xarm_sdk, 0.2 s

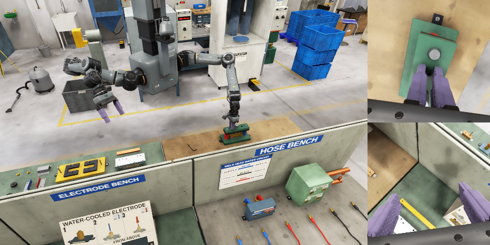R 314 -516 1427, 59 4 -81, 32 -93 19, 94. L 515 293 985, 0 0 -100, -91 42 0, 13. Base. Camera 1206 -856 2072, -58 53 -62, 69 72 -3
right.set_servo_cartesian([314.0, -516.5, 1426.9, 167.1, -34.0, 26.6])
right.set_gripper_position(850)
left.set_servo_cartesian([515.0, 293.1, 985.1, 180.0, 0.0, -115.1])
left.set_gripper_position(119)
base.move(0.0, 0.0, 0.0)

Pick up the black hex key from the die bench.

right.set_servo_cartesian([328.7, -509.4, 1409.8, 172.3, -35.6, 22.1])
left.set_servo_cartesian([514.9, 293.5, 985.2, 179.9, 0.0, -115.1])
base.move(-0.1, 0.0, 0.0)
